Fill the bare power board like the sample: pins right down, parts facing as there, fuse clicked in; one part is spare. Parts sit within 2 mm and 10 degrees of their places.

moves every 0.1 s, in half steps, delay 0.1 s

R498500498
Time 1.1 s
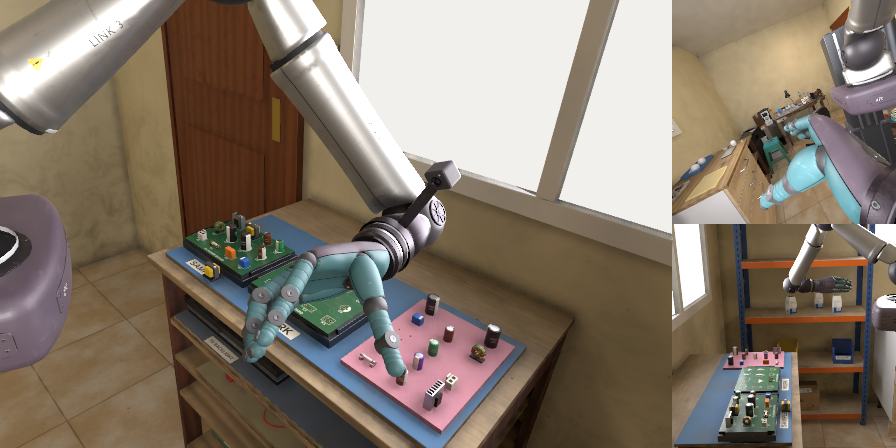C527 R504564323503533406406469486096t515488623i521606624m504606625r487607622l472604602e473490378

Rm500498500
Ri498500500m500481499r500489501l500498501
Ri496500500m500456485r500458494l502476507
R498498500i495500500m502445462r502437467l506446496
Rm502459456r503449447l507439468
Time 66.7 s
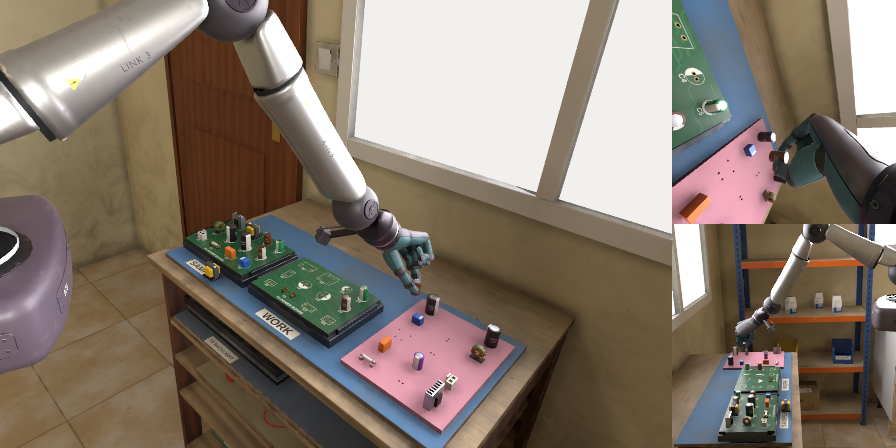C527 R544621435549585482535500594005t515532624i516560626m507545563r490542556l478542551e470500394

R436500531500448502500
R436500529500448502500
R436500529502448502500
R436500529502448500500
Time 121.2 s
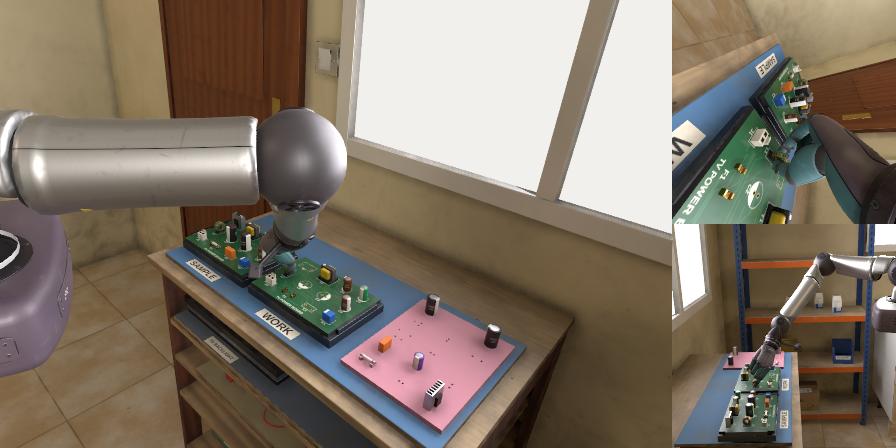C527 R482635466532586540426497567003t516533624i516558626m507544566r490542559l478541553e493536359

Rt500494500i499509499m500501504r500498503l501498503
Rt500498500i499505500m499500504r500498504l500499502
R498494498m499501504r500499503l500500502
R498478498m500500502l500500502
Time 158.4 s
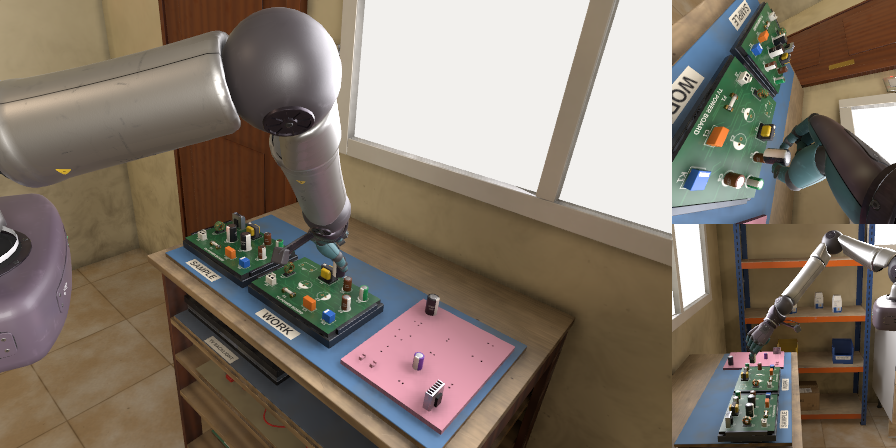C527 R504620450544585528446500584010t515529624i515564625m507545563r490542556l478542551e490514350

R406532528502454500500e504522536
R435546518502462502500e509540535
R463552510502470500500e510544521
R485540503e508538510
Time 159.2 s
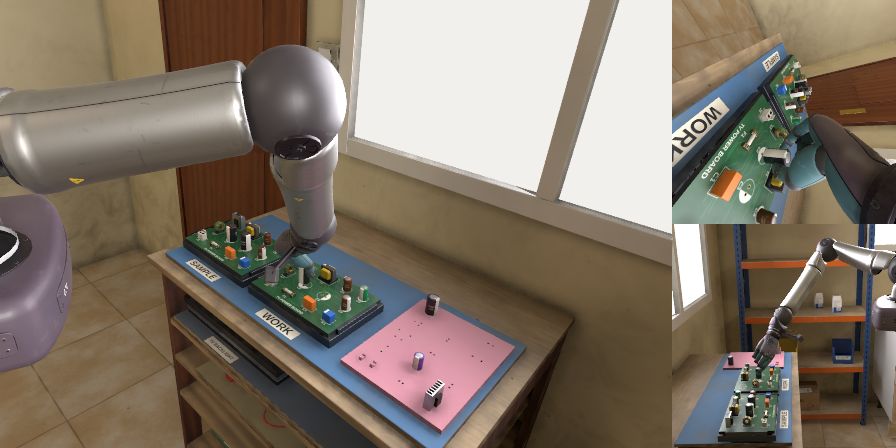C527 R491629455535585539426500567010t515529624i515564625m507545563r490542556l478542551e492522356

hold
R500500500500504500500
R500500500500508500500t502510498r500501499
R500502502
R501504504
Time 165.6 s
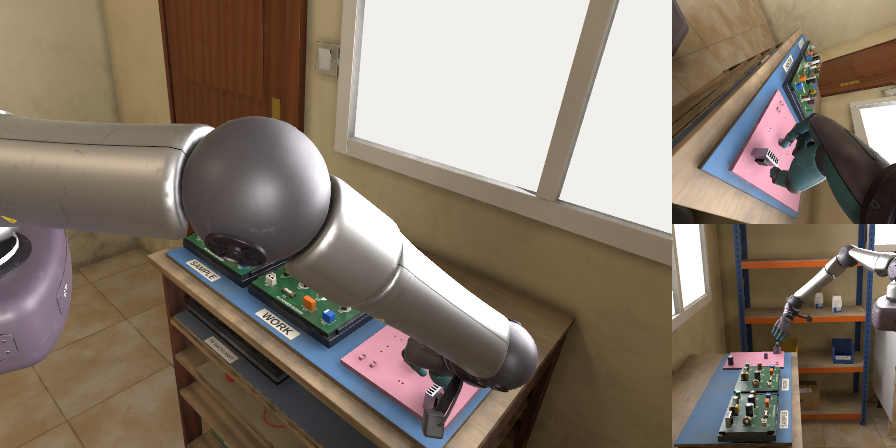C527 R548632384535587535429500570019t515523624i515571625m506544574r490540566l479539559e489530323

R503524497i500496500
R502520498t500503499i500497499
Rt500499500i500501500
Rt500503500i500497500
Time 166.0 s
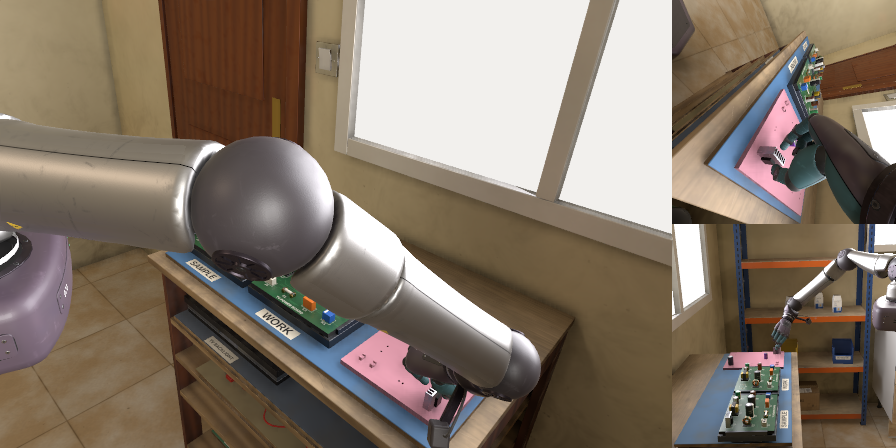C527 R549636384534587537427500568013t515527624i515567625m506544574r490540566l479539559e490534324

R498500500t501507499i501493499m500500497r500501498l500500498
Rt501510498i501489498r500500497l501500497
Rt499498501i499502501m500500501r500500501l500500501
Rm500500502r500500502l500500502
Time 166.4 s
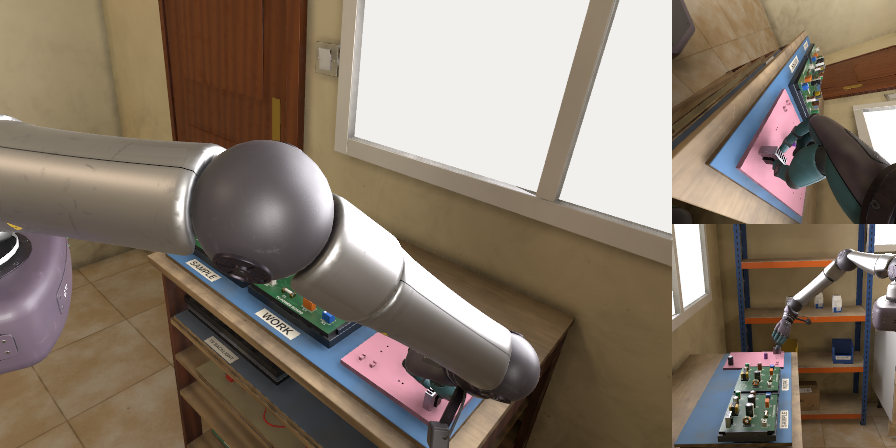C527 R549636384534586537427500568004t516533623i516561624m506544572r490540564l479539558e490534324

Rt499493501i499507501r500500502l500500502
Rt500497500i500502500m500500501
Rt500506500i500494500
Rt500506500i500495500
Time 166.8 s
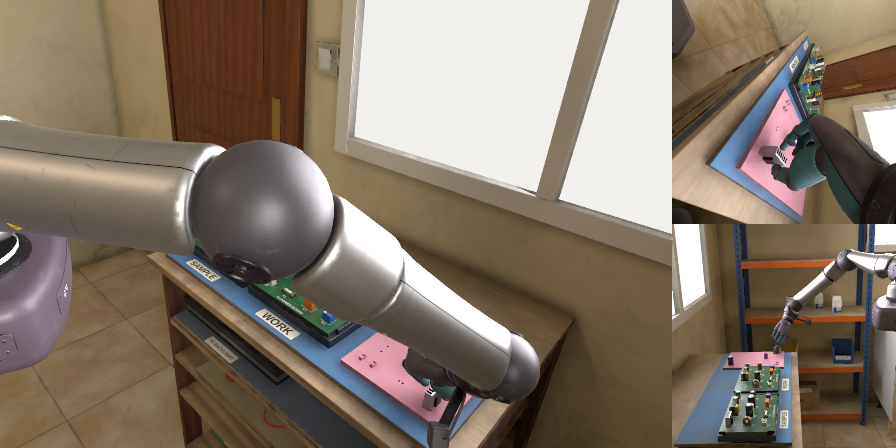C527 R549636384534587537427500568012t515528624i515566626m506544574r490540566l479539559e490534324

Ri500494500
Rt500505500i501494500
Ri501494500
Rt500504500i501494500
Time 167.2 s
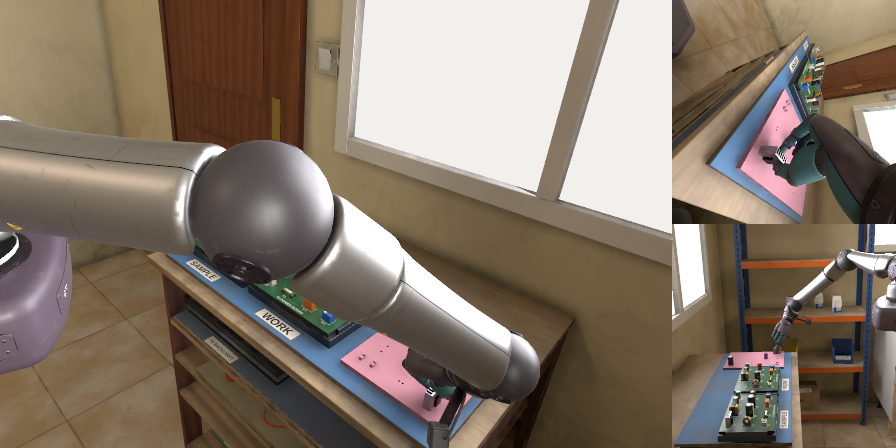C527 R549636384534586537427500568003t515534625i516559626m506543574r490540566l479539559e490534324

Rt501503499i501496499
Rt501507498i501492497m500500498r500500499l500500499
Rt502511496i502488495m500500497r500500497l501500497
Rt501512496i502488495m500500497
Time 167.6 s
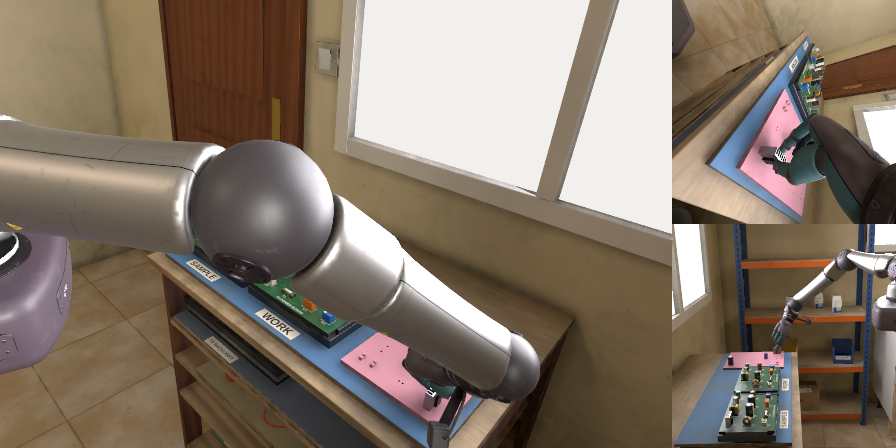C527 R549636384534586537427500568001t515534625i516557626m506544573r490540565l479539558e490534324

R498494500m500500497r500500497l501501497
R498482500m500500497r500500497l501500498
R498464500m500500497l500500498
R498440502m500500497r500500497l500500498
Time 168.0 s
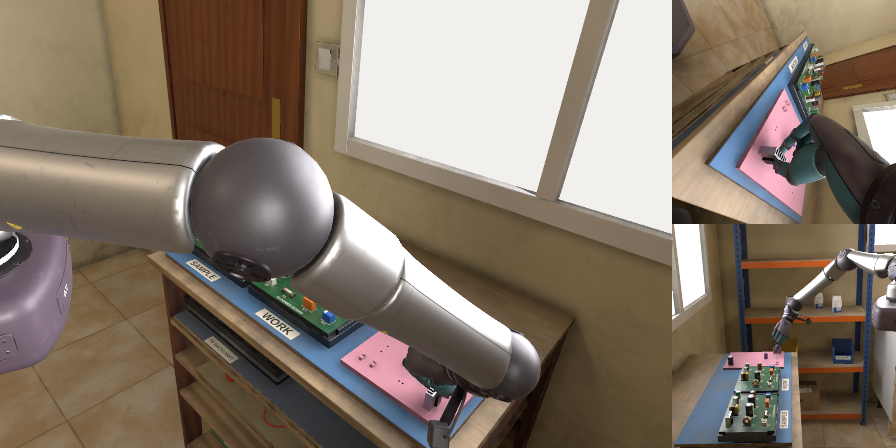C527 R549634384534586537427500568001t515534624i516557625m506544569r490540561l479539555e490532324

R492422508500502500500t501509497i501491497m500500497l500500498
R482410525500506500500t501506498i501494498m500500497r500501497l500501498
R467410546500514500500i500496499
R454428570500526500500r500502499
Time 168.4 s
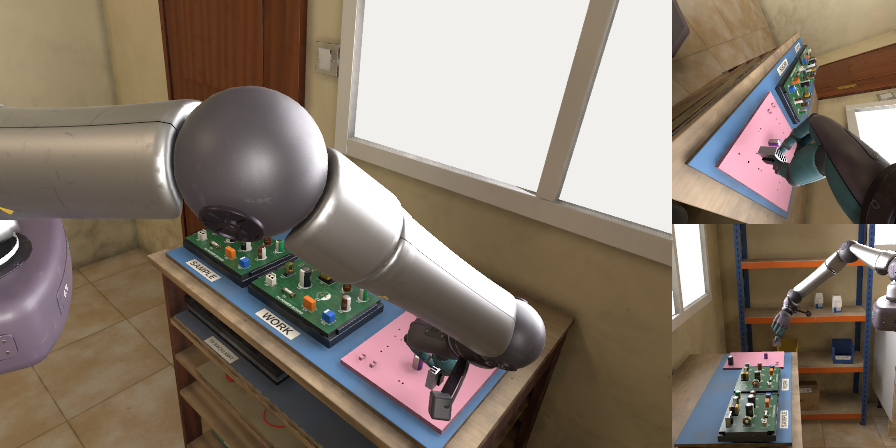C527 R547622387535586536429500570002t515534624i516558625m507544565r490541558l479540553e488521322

R444452586500538500500m500500501r500501501l500500501
R438474595500546500500t501505499e483436511
R436488596502550500500e490452518
R435494598502550500500t500506499i501493498e495466521
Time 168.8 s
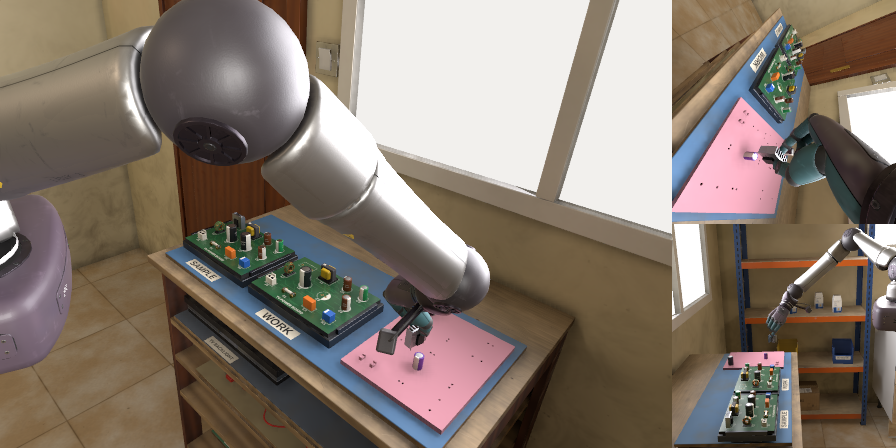C527 R539616401542586527446500584002t515534624i516558626m507544566r490542559l478540554e485510323

R433498598500550500500e501482525
R435498598500550500500t500507498i501492498
R435498598500550500500t501508497m500501499r500501499l500501499
R437498599500550500500t501507498i501493498m500501498r499501498
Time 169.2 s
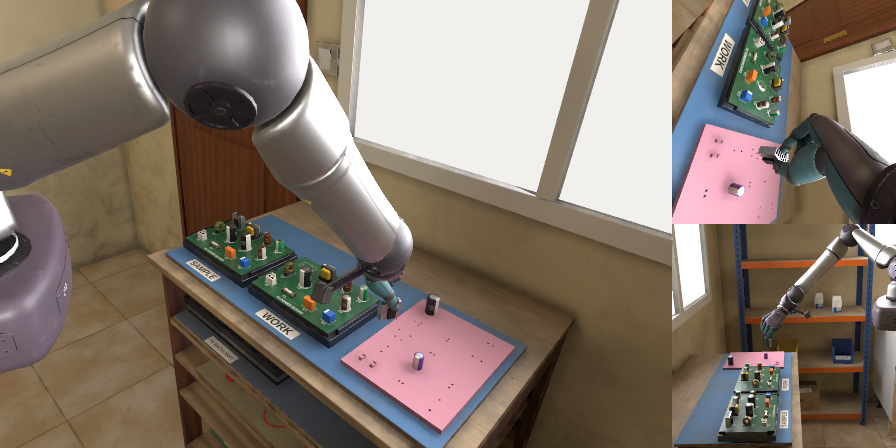C527 R529616416548587514472500596002t515534624i516558626m507544566r490542559l478541553e485507327

R437498599500550500500t501505498i501495498m500500499r500500499
R437498599500550498500e526542557
R437498599500550498500m500499501r500499501l501499501e528550570
R438498597500550498500m500500501e526552586
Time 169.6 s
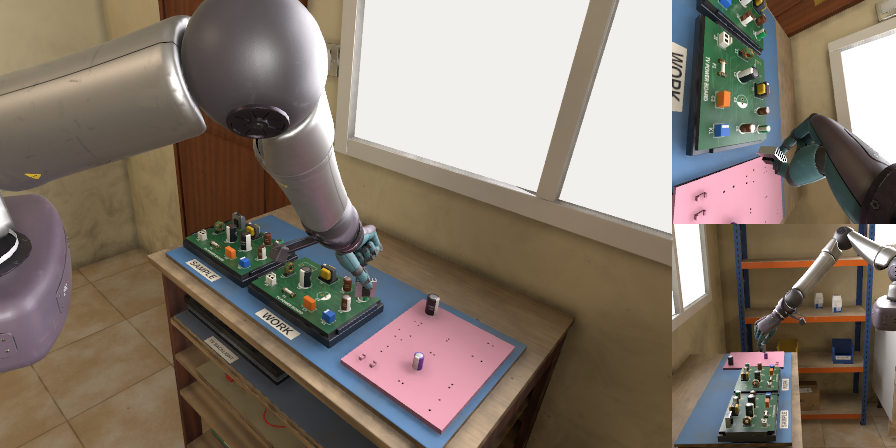C527 R519616432550587501499500600002t515534624i516558625m507544565r490542558l478541553e489513336

R440498597500550500500m500500501r500500501e521550607
R440498597500550500500e514546620
R439498599500550500500e506542632
R440498597500550498500e496542640
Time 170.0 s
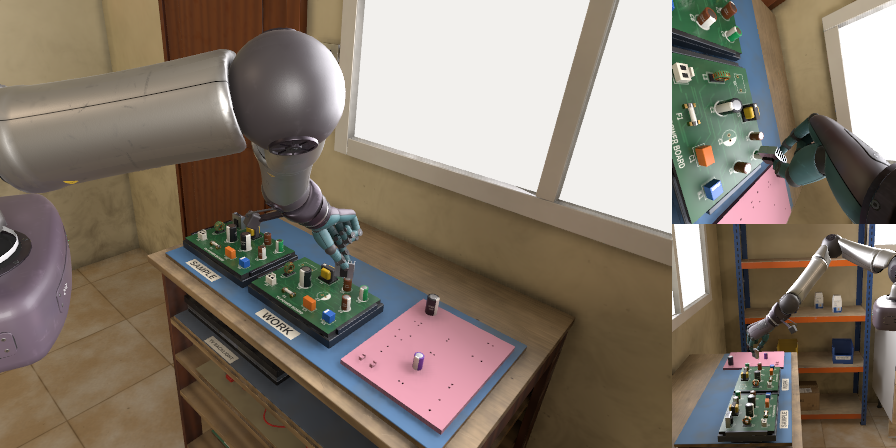C527 R510616447548587487526500597002t515534624i516558625m507544566r490542559l479540554e492520353

R440498597498550498500e484538648
R440496597498550498500e473542650
R440498597498550500500
R440502597500550500500
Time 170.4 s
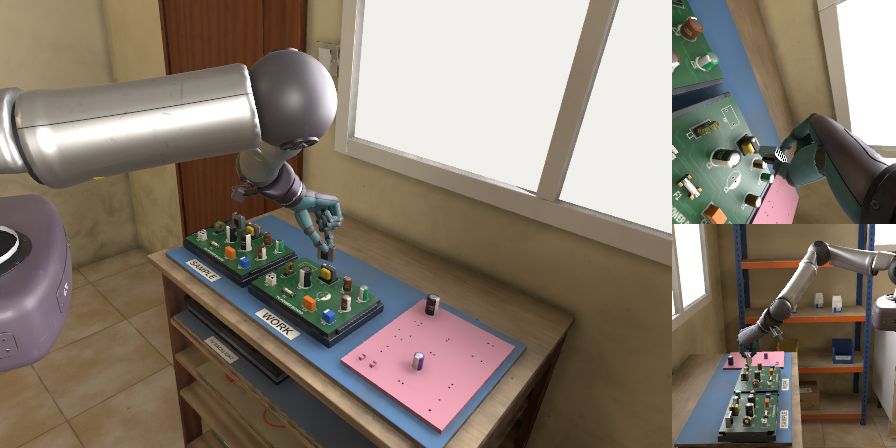C527 R500616463543587474552500586002t515534624i516558625m507544566r490542559l479540554e488526377

R443516590500542500500
R454540570500528498500
R467560546e466562568
R483566521e479556540
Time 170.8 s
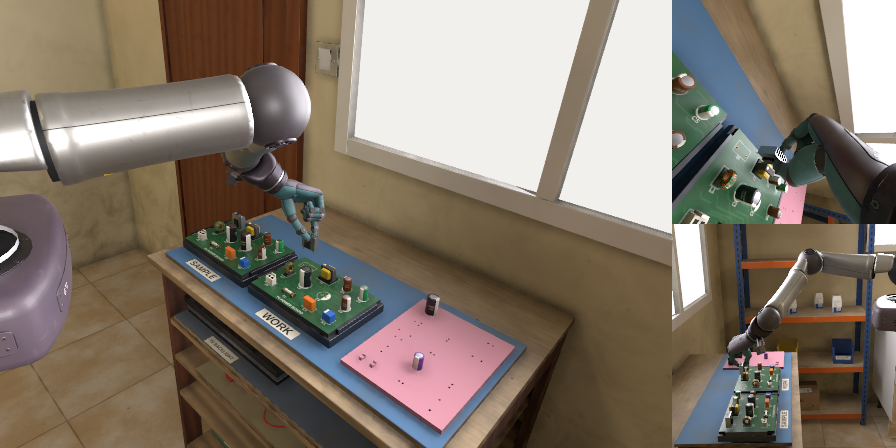C527 R492621475537586466567500574002t515534624i516558625m507544566r490542559l479540554e481533395

R492558507
R498536500
hold
hold
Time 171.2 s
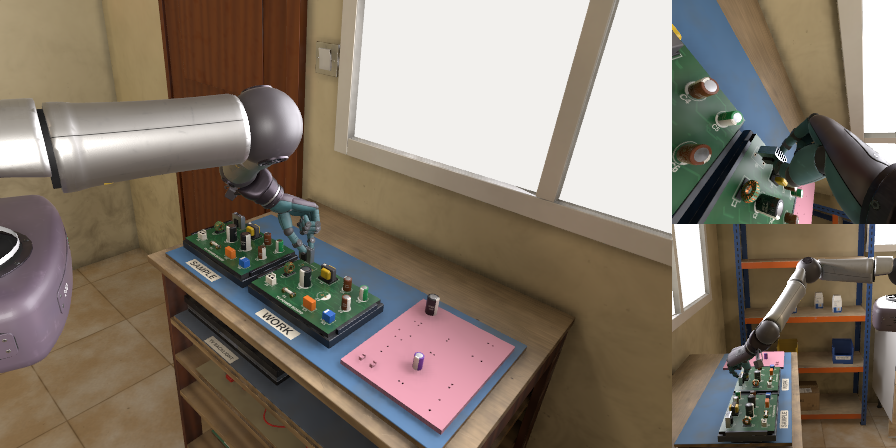C527 R491628476537586466567500574002t515534624i516558625m507544566r490542559l479540554e479539397

hold
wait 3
R501498494
hold
hold
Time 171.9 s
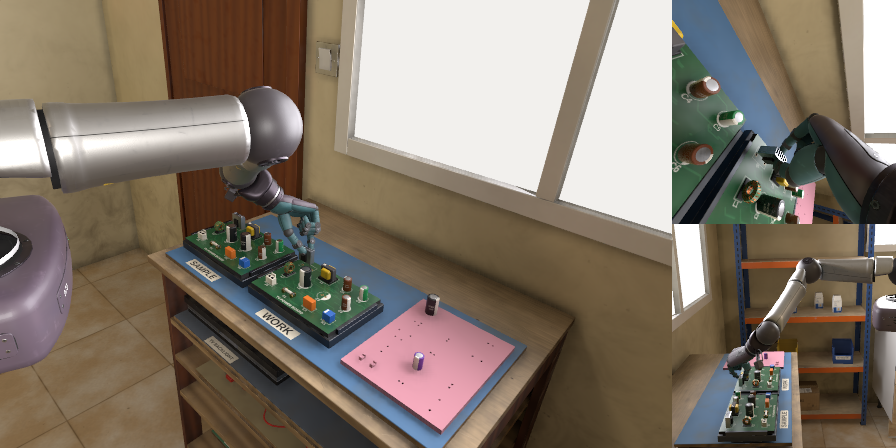C527 R492628476537586466567500574002t515534624i516558625m507544566r490542559l479540554e480539397

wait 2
R501498496500504502500
R502500492500508502500
R504502493
R506504493
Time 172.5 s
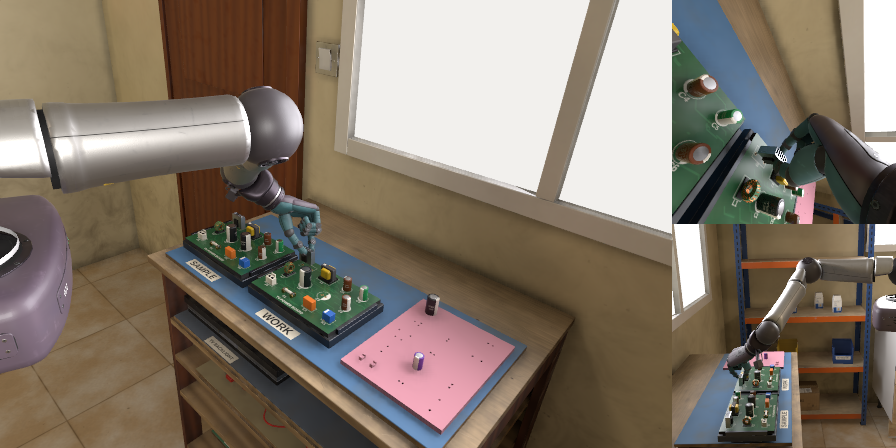C527 R492629475536587465569501573002t515534624i516558625m507544566r490542559l479540554e480539397

R507504495
R507504495
R505506497
R500508498
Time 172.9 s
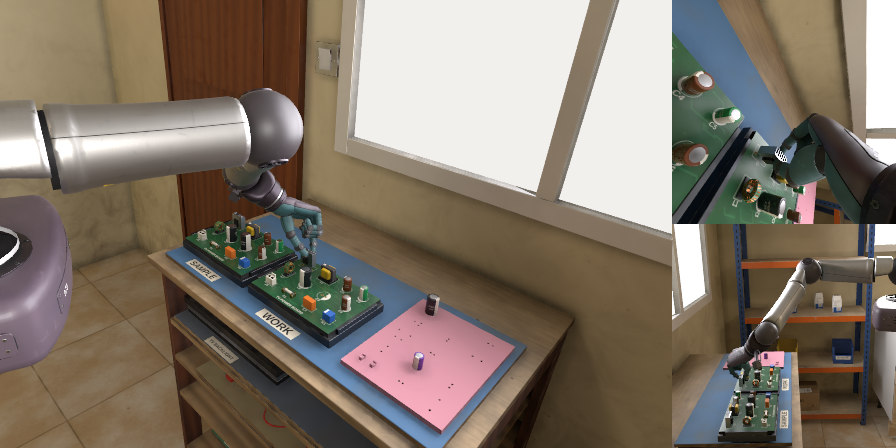C527 R493630475535587465570501572002t515534624i516558625m507544566r490542559l479540554e480540397

R496510499
R494510499
hold
hold
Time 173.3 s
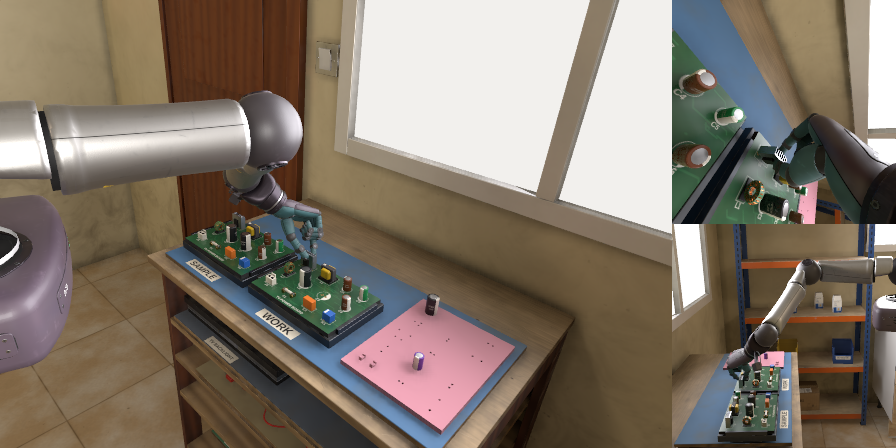C527 R493631475535587465570501572002t515534624i516558625m507544566r490542559l479540554e479541398

hold
Rt500504499i500496499
R498500498t500501500i500498500
Rt500499500i500501500
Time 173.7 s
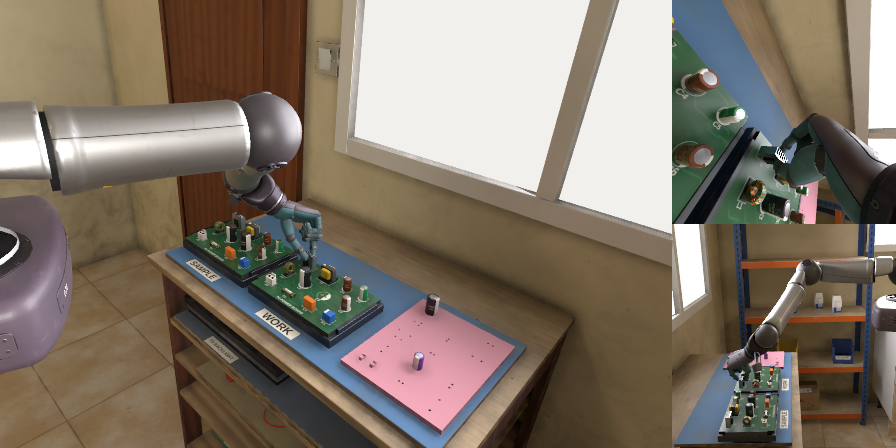C527 R493631475535587465570501572002t514534624i516558626m507544566r490542559l479540554e479541398

Rt501497500i500503500
Rt501495500i500505499
Rt501485500i499515499m500499503r500500502l500500502
Rt501484500i499512500m500498504l500500503
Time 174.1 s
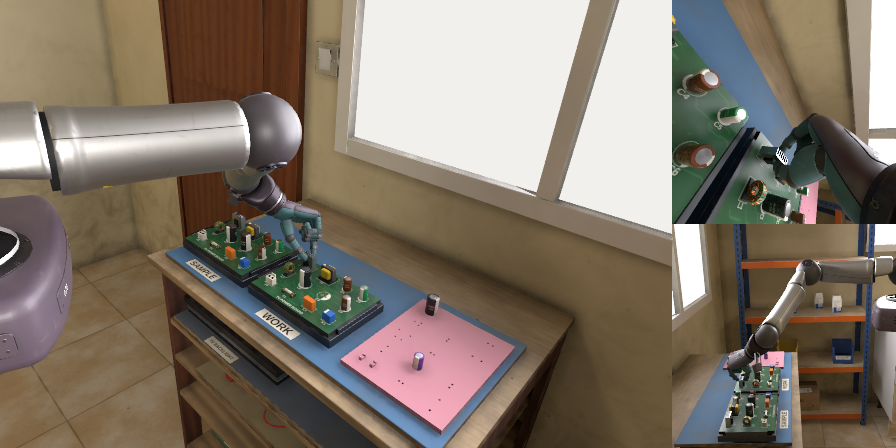C527 R492632475535587465570501572008t515530624i516562625m507544566r490542559l479540554e479541398

Rt500490500m500499504l500500503
Rt500499500m499501505r500500502
Rt500503500l500500502
R500494498m500500502r500500502
